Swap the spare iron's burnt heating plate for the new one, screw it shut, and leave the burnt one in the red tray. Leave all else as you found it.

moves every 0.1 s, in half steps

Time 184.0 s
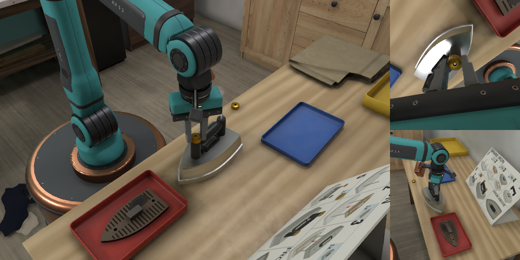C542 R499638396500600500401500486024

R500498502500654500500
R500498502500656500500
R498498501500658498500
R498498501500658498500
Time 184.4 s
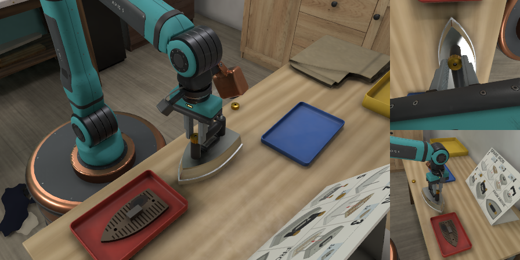C542 R499638396500600500423500564024

R498498501500658498500
R498498501500658500500
R498498501500658500500
R498498501500658500500
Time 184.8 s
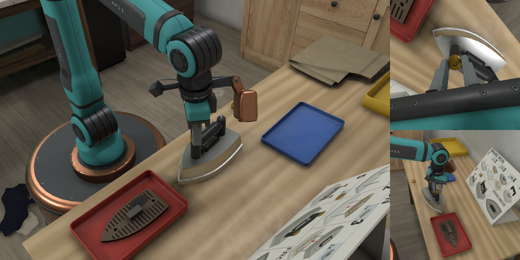C542 R499638396500600500496500600024

R498498501500658500500
R498498501500658500500
R498498501500658500500
R498498501500658500500
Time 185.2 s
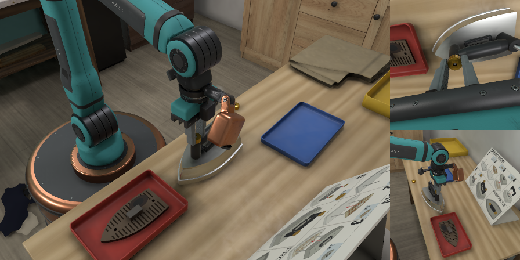C542 R499638396500600500572500570024

R498498501500656500500
R498498501500656500500
R500498502500658500500
R500498502500658500500
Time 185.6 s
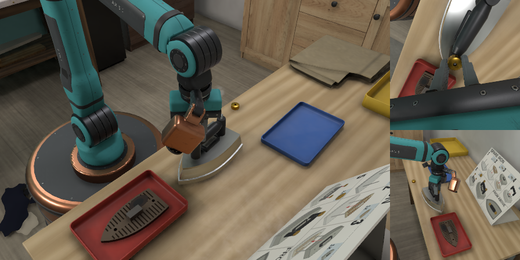C542 R499638396500600500600500494024

R500498502500658500500
R498498501500658500500
R498498501500658500500
R498498501500658500500
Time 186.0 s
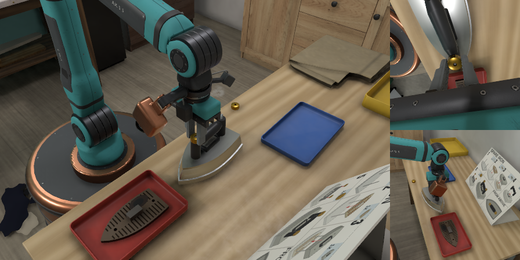C542 R499638396500600500562500421024

R498498501500658498500
R500498502500658498500
R500498502500658500500
R500498502500650500500
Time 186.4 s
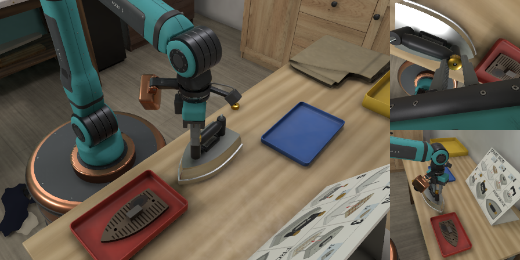C542 R499638396500600500483500401024

R500498502500610500500
R500498502500566500511
hold
hold
